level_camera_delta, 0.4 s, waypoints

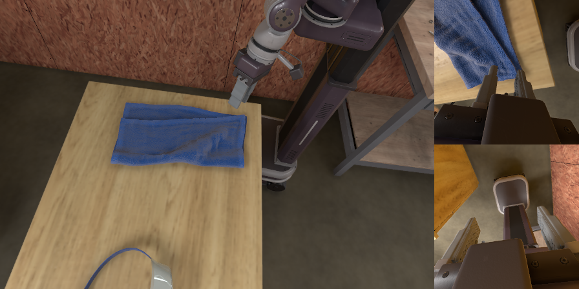R 80 388 905, 0 100 0, 18 0 98, 94. L 119 541 451, -21 95 -22, 59 30 75, 30. Camera 1635, 10 86 50, 99 -12 0

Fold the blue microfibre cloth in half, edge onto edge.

R498501499500500500500 L404487483510449507506
